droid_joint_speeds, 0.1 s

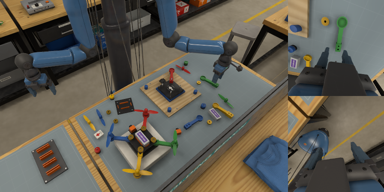R joints 67 -9 121 0 -112 -57, 191 -480 910, 0 0 -100, -17 -98 0, 94. L joints 47 6 97 0 -104 159, 351 503 871, 0 -1 -100, -44 90 -1, 44. Torso joints 748. Base. Camera 989 -162 1720, -59 19 -78, 30 95 0

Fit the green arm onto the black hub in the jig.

[0.00, 0.01, -0.01, 0.00, 0.00, 0.00, 0.00, 0.04, 0.04, -0.20, -0.03, 0.11, 0.12, 0.53, 0.000, 0.000, 0.000, 0.00]
